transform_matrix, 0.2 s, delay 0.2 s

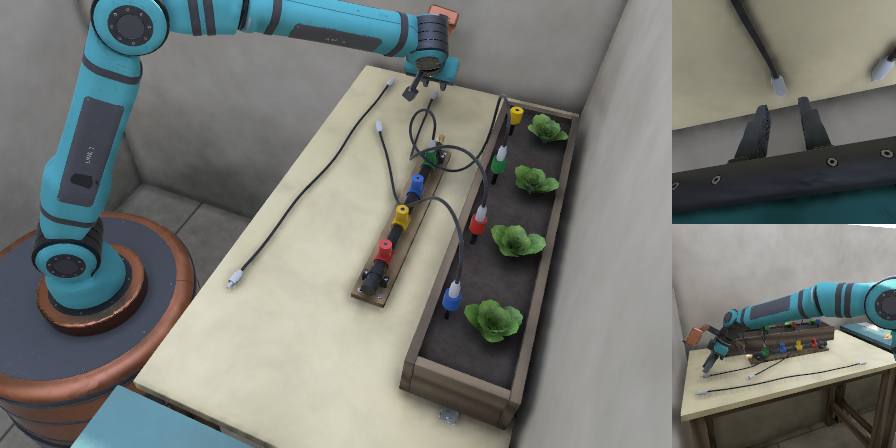R 821 496 46, 12 60 -79, -98 19 0, 32. Camera 843 -642 762, -15 66 -74, 97 23 0
matrix: -0.147 -0.982 0.117 0.821 -0.777 0.187 0.601 0.496 -0.612 -0.002 -0.791 0.046; gripper: 0.032

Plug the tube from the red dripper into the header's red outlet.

matrix: -0.139 -0.983 0.118 0.822 -0.731 0.182 0.657 0.494 -0.668 0.005 -0.744 0.023
